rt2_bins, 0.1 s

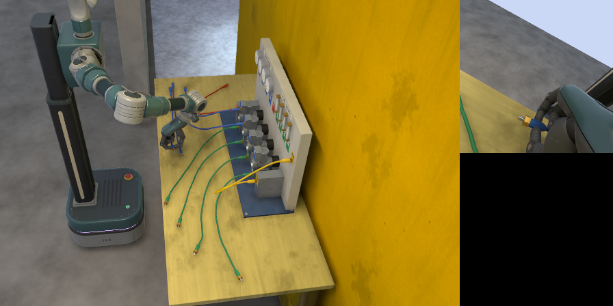R 374 -350 53, 1 -24 -97, -100 -6 0, 1, tips 17 35 106, 19 57 107, 7 45 62, -10 43 56, -22 42 51. Base. Camera 348 -1707 1295, 14 72 -68, 99 -15 5

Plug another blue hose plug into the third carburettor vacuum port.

0 138 125 132 128 129 146 255 128 128 128 128 128 128 128 128 128 128 128 128 128 128 128 128 128 128
